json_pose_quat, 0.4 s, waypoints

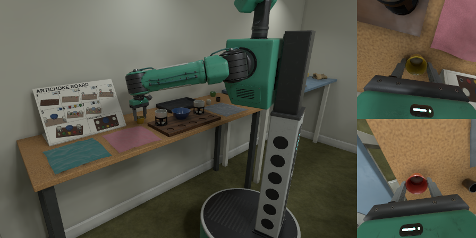R 362 -670 53, -1 0 -100, 41 91 0, 56. L 678 172 35, 0 -1 -100, 23 97 -1, 57. Base. Camera -270 1142 523, 53 -77 -35, -83 -56 -1
{"right": {"position": [0.362, -0.670, 0.053], "rotation": [0.005, -0.209, -0.978, 0.001], "gripper": 0.056}, "left": {"position": [0.678, 0.172, 0.035], "rotation": [0.001, 0.117, 0.993, -0.003], "gripper": 0.057}, "base": [0.000, 0.000, 0.000]}

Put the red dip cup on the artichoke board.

{"right": {"position": [0.364, -0.645, 0.123], "rotation": [0.004, -0.205, -0.979, 0.000], "gripper": 0.053}, "left": {"gripper": 0.054}}
